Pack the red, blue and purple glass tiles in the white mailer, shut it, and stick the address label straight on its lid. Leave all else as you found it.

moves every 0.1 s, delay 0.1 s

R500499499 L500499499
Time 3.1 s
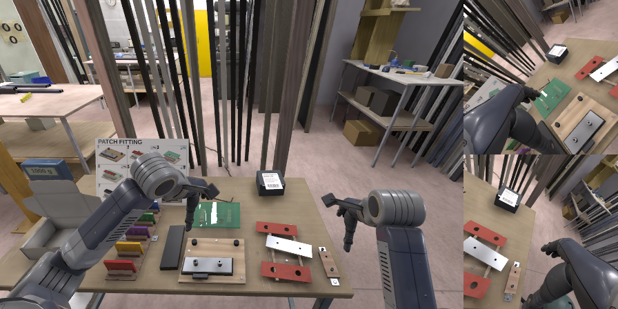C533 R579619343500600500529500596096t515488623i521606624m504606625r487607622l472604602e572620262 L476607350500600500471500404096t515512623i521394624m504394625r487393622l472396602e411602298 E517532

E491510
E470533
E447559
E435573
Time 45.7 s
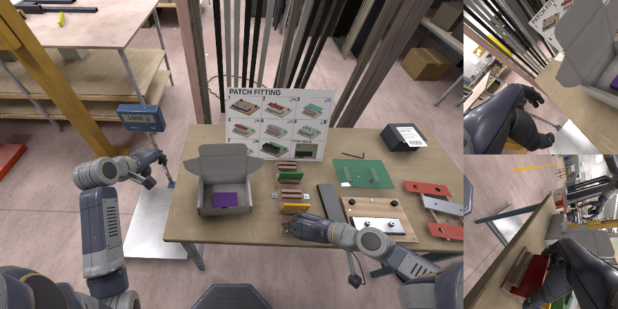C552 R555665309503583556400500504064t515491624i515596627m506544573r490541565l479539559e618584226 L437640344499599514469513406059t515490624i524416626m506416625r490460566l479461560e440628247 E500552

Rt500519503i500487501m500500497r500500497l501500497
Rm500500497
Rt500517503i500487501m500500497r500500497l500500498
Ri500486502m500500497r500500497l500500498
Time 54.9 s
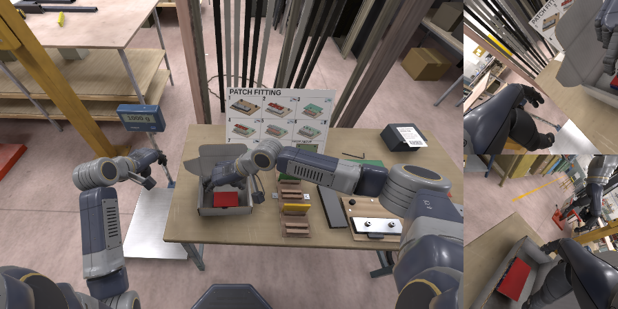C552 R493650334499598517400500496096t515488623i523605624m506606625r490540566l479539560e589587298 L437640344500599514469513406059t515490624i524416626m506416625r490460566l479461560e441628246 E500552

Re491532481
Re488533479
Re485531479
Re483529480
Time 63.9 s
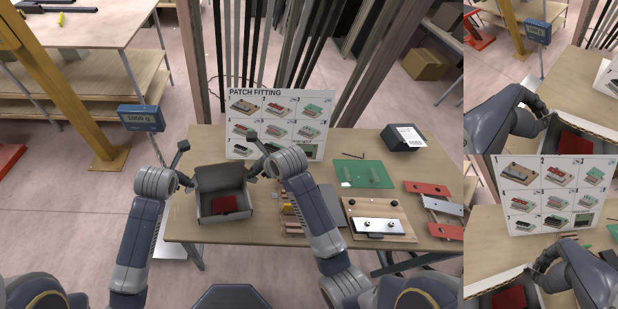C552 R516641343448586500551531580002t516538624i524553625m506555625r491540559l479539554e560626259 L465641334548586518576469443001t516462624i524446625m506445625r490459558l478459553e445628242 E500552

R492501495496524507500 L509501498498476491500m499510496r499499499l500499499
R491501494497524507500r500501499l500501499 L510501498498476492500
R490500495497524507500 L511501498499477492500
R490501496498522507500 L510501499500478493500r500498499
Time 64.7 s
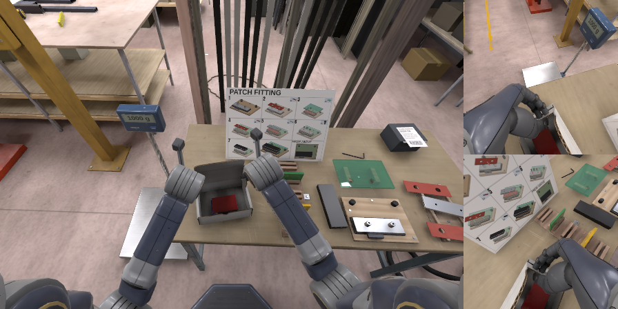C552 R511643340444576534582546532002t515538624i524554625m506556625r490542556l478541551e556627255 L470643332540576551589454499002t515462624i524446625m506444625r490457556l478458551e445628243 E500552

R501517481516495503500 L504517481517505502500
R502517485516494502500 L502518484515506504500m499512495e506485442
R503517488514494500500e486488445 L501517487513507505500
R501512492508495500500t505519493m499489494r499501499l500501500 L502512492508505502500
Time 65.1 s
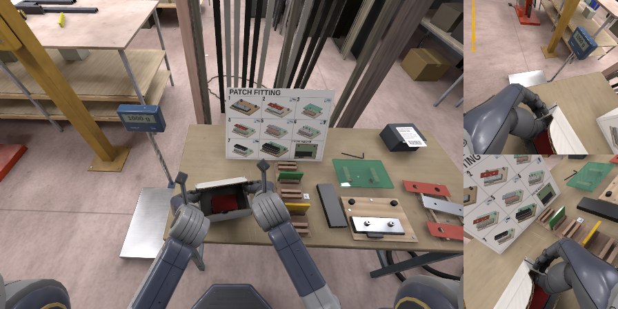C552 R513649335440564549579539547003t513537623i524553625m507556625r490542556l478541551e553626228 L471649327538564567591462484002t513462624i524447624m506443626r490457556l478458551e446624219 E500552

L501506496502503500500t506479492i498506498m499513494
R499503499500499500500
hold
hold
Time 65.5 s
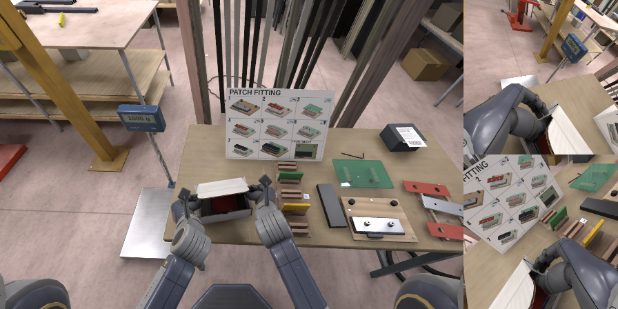C552 R513651333439560552578534552002t513537624i524553625m507556625r489543556l478542551e550624219 L471651325538560570592466479002t513462624i524446624m507444626r490457556l478458551e447621212 E500552

Rt504515495i499495498m499492496 Lt505484495i499505499m499510496
Rt501505499i500498500m500497499 Lt502495499i500502500m499503499
R500502500t500499500i500501500m500501500 Lt500501500i500499500m500499500
Rt500498500i500502500m500502500 Lt500501500i500497500m500497500
R499501500t500498500i500504500m500504500 Lt500502500i500496500m500496500
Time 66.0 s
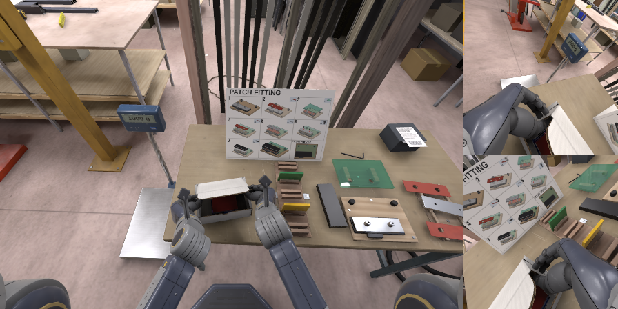C552 R514651333439560552578534552004t513535624i524553625m507555625r489543556l478542551e550624219 L471651325539560570592466479004t513464625i524446625m507444626r490457556l478458551e447621212 E500552

Rt501497499i500505500m500505500 Lt501503499i500495500m500495500
Rt502494500i501510501m500507501r500498504l501498504 Lt501506499i500492500m500493499r500502504l501502503
Rt502495500i500509500m500505500r500499504l500499503 Lt502505500i500492501r500501503l500501503
Rt501498501i499506501r501498507l501498506 Li500495501m500497500r500502507l500501504
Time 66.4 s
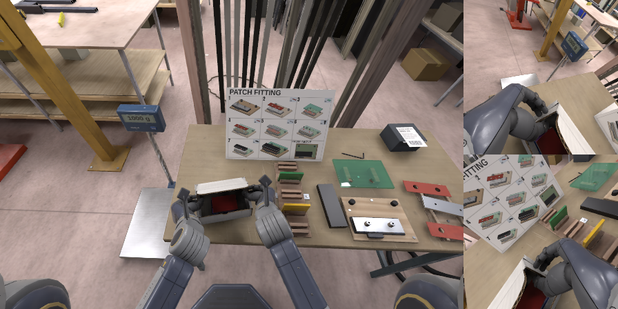C552 R513652332439560551578535552013t514532624i524559625m507561625r489542556l478542551e550624219 L471652324540560569591465478013t513468624i524441625m507438626r490457556l478458551e447621211 E500552

Rl500499503 Lr500500504l500501502
Rr500500504l500500503 Lr500501503l501503504
Rr500500502l500500502 L499499499r500500502l501502503
R501499499r500500502 Lr500500502l501501503
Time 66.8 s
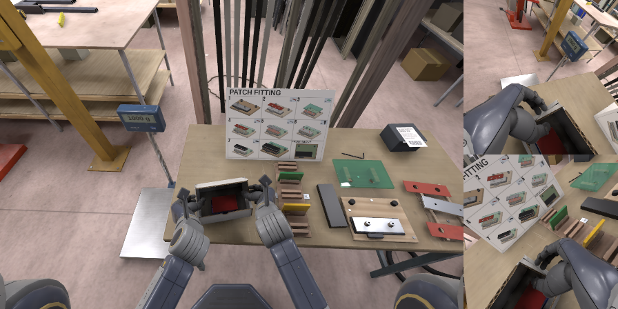C552 R513652332439560551578535552020t515529625i523565626m507564625r490541563l478540557e550624219 L471652324540560569591465478021t515471624i524436626m507435626r490459562l478460556e447621211 E500552

R502498497r500500502 L500498496r500500502
R502496493r500500502l501500501 L500496492r500500502
R503492485 L501491484l500499501
R506487479t500496500i500503500m499504501 L501486477t500503500i500496500m500496500r500501501
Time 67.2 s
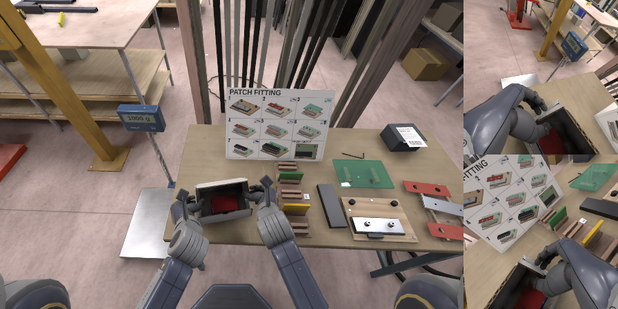C552 R514651331439560551578535552020t515530625i523565626m507564625r490541565l478540558e550624217 L471651323540560569591465478021t515471624i524436626m507435626r490459565l479462559e447620209 E500552

R512486479t500488500i500512500m499513501l500499501 L493485476t500512500i500488500m500488500r500501501
R519487483t500480500i500520500m500520501 L482487479t500519500i500481500m500481500
R531488494t500475500i500525500m500525500 L469489487
R538488504500499499500t500472499i500526499m500526499 L461490495499501501500
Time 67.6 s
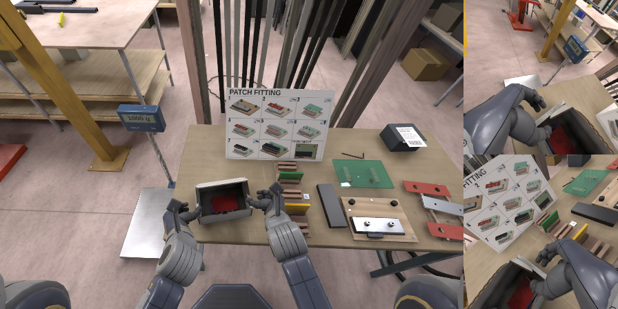C552 R519645323439560551578535552041t515520625i523575626m506575626r490541566l479539559e549619208 L467645314540560569591465478041t515481625i524425626m507425626r490460566l479461559e446614199 E500552

R531486507499495491500t501477498i500520499m500524499 L469491504492507509500
R520483506498490481500t501485498i500511499 L482492510485513517500
R511482505497487475500i500506499m500507500 L491492513482517521500
R505481503496485471500i500503499 L495492514480519522500
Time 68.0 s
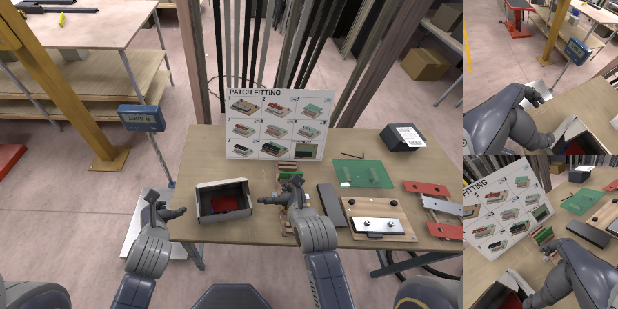C552 R533639325444569546578524558096t515491624i523603625m506605625r490541566l478539560e550621211 L454641314538573557592474472059t515490624i524416626m507416626r490460566l479461559e445616202 E500552

R500480502496484470500t500499500 L496493515479519522500
R497480502497484470500 L497494517480518523500
R493481502497485470500 L497495518480518523500
R490482501497484471500 L498496519481520521500
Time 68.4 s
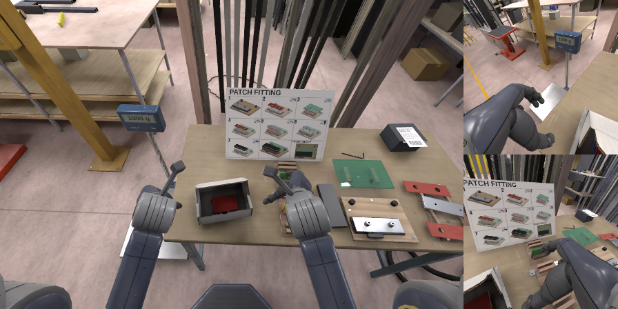C552 R535631325472591531566495575096t515488623i524606624m506606625r490541566l478539560e554626224 L451639319520595522587493451059t515491624i524416626m507416626r490460566l479461559e445627228 E500552

R487483501496478480500 L497497519487524514500
R485484502495472489500 L496499518494528506500
R482484502494470493500 L496500518498531501500
R478485502494469495500 L496499519499533499500
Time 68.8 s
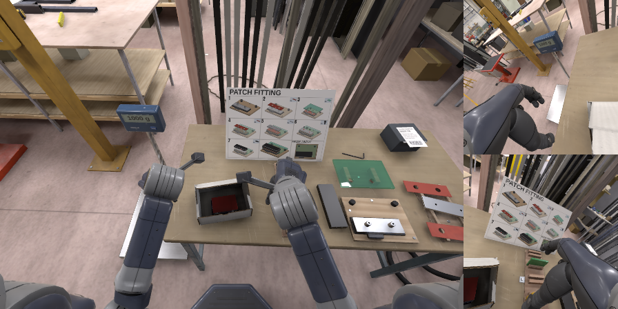C552 R530624326494598521533483593096t515488623i524606624m506606625r490541566l478539560e555628237 L449638327502600499565498424059t515491624i524416626m507416626r490460566l479461559e446628243 E500552

R475486503494469495500 L495500521499533499500
R474488504494469495500 L495502523499533498500
R474491504494469495500 L497502523499533498500
R474493502494469496500 L498502521499533498500
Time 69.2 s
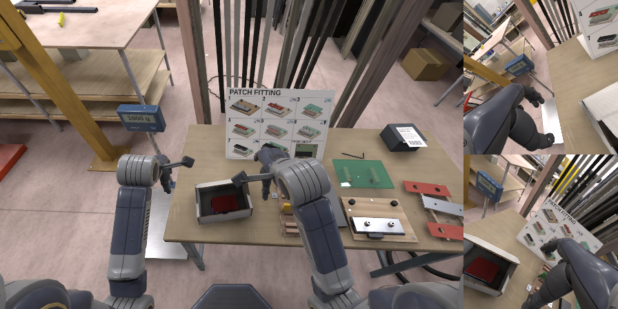C552 R519618327495600508486491599096t515488623i524606624m506606625r490541566l478539560e554627254 L448639337502600495520494402060t515491624i524416626m507416626r490460566l479461559e446628248 E500552

R471496500493469498500 L501503518500533498500
R468501499492469500500 L504504516500533498500
R465509498490470502500 L508506515499533498500
R465515498489471504500 L511507515499533497500
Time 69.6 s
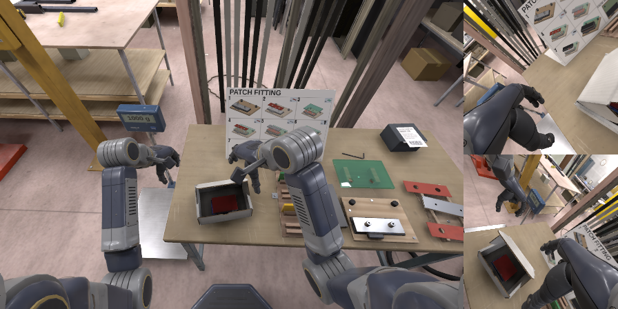C552 R507617328499600496441502581096t515488623i524606624m506606625r490541566l478539560e553623269 L448641345502600492469493405060t515491624i524416626m507416626r490460566l479461559e444626259 E500552

R468517497490474504500 L516509513499533496500
R473515497492479504500 L520510511499532496500
R485509497495488503500 L524511508500532496500
L526512506500532496500
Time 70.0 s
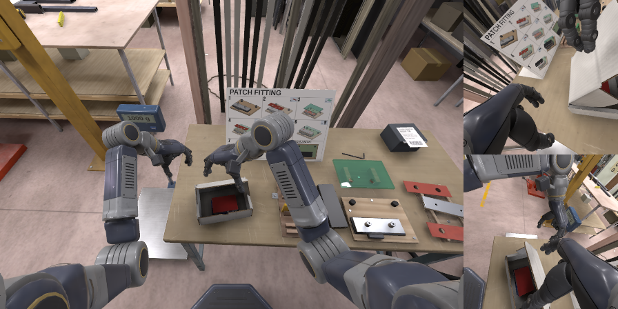C552 R493624326499598480414509551096t515488623i524606624m506606625r490541566l478539560e551620276 L455645351503599488427494432060t515491624i524416626m507416626r490460566l479461559e440621272 E500552

L525511505499530496500
R501499499 L521509504500525497500
L513505502500514498500
L504501500500504499500
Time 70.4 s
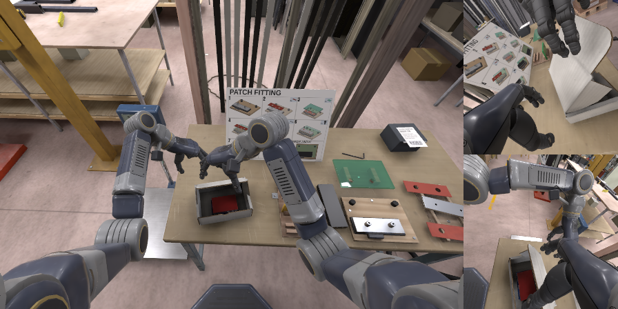C552 R491624326498598479413509548096t515488623i524606624m506606625r490541566l478539560e551619277 L465650354502599486404498471060t515491624i524416626m507416626r490460566l479461559e439615283 E500552

hold
hold
hold
L500500499
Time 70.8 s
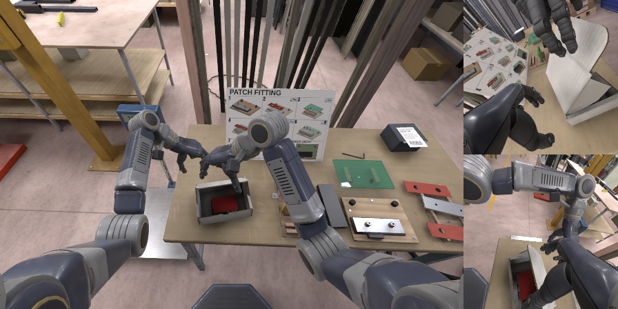C552 R491624326498598479413509548096t515488623i524606624m506606625r490541566l478539560e551619277 L466650355503599486403499475059t515491624i524416626m507416626r490460566l479461559e439614284 E500552

Rr500499501
Ri499500500m499500500r500497512l501499504
Ri498500500r498509538l501501526
Ri498500500m498500500r497539554l497524546
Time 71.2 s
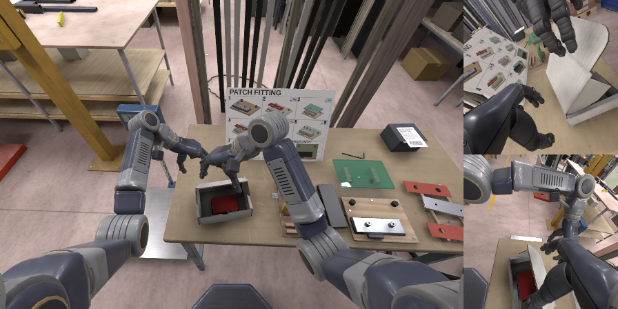C552 R491624326498598479413509548096t515488623i523606624m506606625r490538573l479538562e551619277 L466650355503599486403499474059t515491624i524416626m507416626r490460566l479461559e439615284 E500552

Rr496565542l492559540
Rr499552520l492563518
Rr501529501l496541499
Rr501513498l500517494
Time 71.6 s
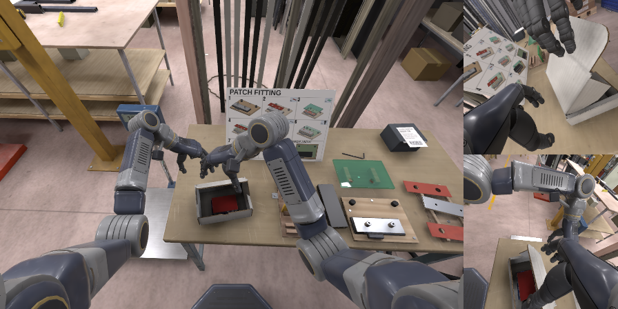C552 R491624326498598479413509548096t515488623i521606624m504606625r487597623l472594607e551619277 L466650355503599486403499474059t515491624i524416626m507416626r490460566l479461559e439615284 E500552

R501501499
R501506497r500506499l500504498 L503501498
R501511495501499500500 L506504497
R501513494 L507505497
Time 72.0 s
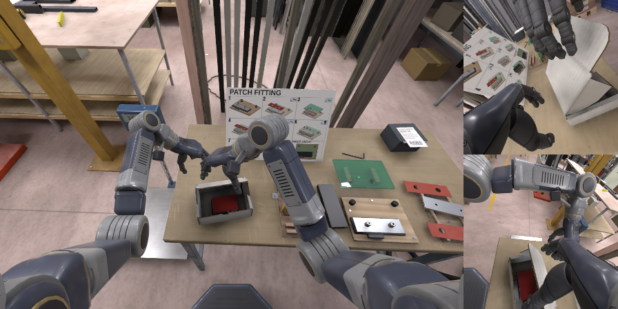C552 R491626325498598479413509548096t515488623i521606624m504606625r488606622l472603603e551620276 L467651354503599486403499474059t515491624i524416626m507416626r490460566l479461559e439615284 E500552

R501513494 L506505497
R501513494 L506505497
R501513494 L507505497
R502514490 L511508497
